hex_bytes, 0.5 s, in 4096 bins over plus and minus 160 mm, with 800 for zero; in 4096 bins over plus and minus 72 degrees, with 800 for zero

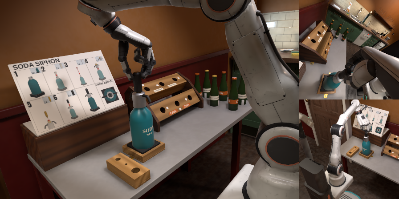R -61 178 833, -1 100 2, 92 0 40, 27, tips 21 39 177, 34 88 177, 8 86 177, -14 61 79, -31 59 72. Base. Camera 1278, -3 32 95, 100 8 0

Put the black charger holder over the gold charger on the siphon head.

7F980180884F7DC484ADD7F37807F780187E8038018888048037FB8447F87E7840800800800
